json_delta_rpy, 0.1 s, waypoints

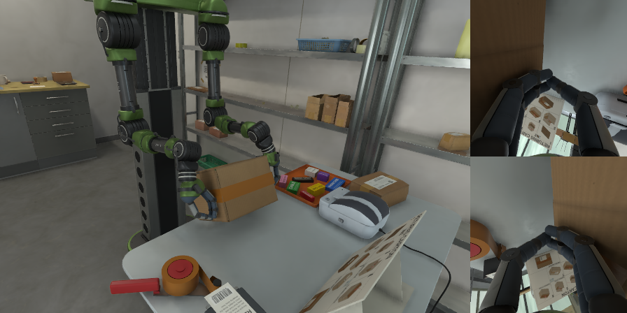R 556 -168 127, 42 37 -83, -17 93 33, 0, tips 0 -5 144, 12 3 146, -12 3 145. L 554 157 127, 42 -37 -83, 16 93 -33, 0, tips 0 5 144, 12 -3 145, -12 -3 146. Base. Camera 1148 -639 666, -66 64 -39, 68 73 4

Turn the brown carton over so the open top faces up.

{"right": {"position": {"x": -15.8, "y": 3.9, "z": -53.0}, "rotation": {"roll": -1.0, "pitch": 21.2, "yaw": -0.3}, "thumb": {"thumb_x": 0.0, "thumb_y": 1.6, "thumb_z": 0.1}, "index": {"index_x": 0.0, "index_y": 0.0, "index_z": -0.1}, "middle": {"middle_x": 0.0, "middle_y": 3.1, "middle_z": 0.8}}, "left": {"position": {"x": -14.7, "y": -1.9, "z": -51.9}, "rotation": {"roll": 0.3, "pitch": 21.5, "yaw": 0.2}, "thumb": {"thumb_x": 0.0, "thumb_y": -0.8, "thumb_z": 0.0}, "index": {"index_x": 0.0, "index_y": -2.6, "index_z": 0.7}, "middle": {"middle_x": 0.0, "middle_y": -1.5, "middle_z": 0.4}}, "base": {"forward": 0.1, "left": -0.2, "turn_left": 0.0}}
